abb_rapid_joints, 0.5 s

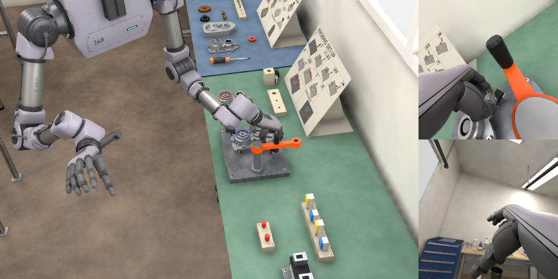R joints 2 25 129 146 50 -109, 569 -331 464, 88 -15 -44, 32 -50 80, 96, tips 15 -12 123, 26 105 124, 5 106 125, -16 106 122, -40 102 103. L joints -4 2 86 -34 -72 77, 405 383 81, -1 0 -100, -35 -94 0, 21, tips 15 -28 124, 22 -64 126, 5 -62 125, -11 -40 59, -27 -38 54. Torso joints 681. Base. Camera 1423 -563 1333, -63 41 -66, 60 80 -7
T_ROB_R: MoveAbsJ [2.1,25.3,128.9,146.3,50.0,-108.8], vmax, fine, tool0;
T_ROB_R: g_MoveTo 96.0;
T_ROB_R: Set_thumb [15.0,-12.1,123.1];
T_ROB_R: Set_index [25.9,105.4,124.4];
T_ROB_R: Set_middle [5.0,106.3,125.3];
T_ROB_R: Set_ring [-16.1,106.2,121.7];
T_ROB_R: Set_little [-39.7,102.0,103.2];
T_ROB_L: MoveAbsJ [-3.6,2.5,86.4,-33.8,-72.0,77.3], vmax, fine, tool0;
T_ROB_L: g_MoveTo 20.7;
T_ROB_L: Set_thumb [15.3,-27.5,123.8];
T_ROB_L: Set_index [22.0,-64.5,125.5];
T_ROB_L: Set_middle [5.0,-62.0,124.7];
T_ROB_L: Set_ring [-11.5,-40.3,59.3];
T_ROB_L: Set_little [-27.1,-37.5,54.4];
Set_torso [681.0];
Set_base [0.0,0.0,0.0];

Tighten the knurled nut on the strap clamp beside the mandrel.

T_ROB_R: MoveAbsJ [2.1,25.2,128.9,146.2,50.0,-108.8], vmax, fine, tool0;
T_ROB_R: Set_thumb [15.0,-12.0,123.1];
T_ROB_L: MoveAbsJ [-13.2,14.5,97.3,-0.3,-49.2,24.3], vmax, fine, tool0;
T_ROB_L: g_MoveTo 5.7;
T_ROB_L: Set_thumb [17.8,-56.4,112.7];
T_ROB_L: Set_index [20.0,-45.6,118.6];
T_ROB_L: Set_middle [5.0,-49.0,118.0];
T_ROB_L: Set_ring [-11.6,-42.1,56.0];
T_ROB_L: Set_little [-27.1,-38.5,52.4];
Set_base [-0.1,-0.1,0.0];
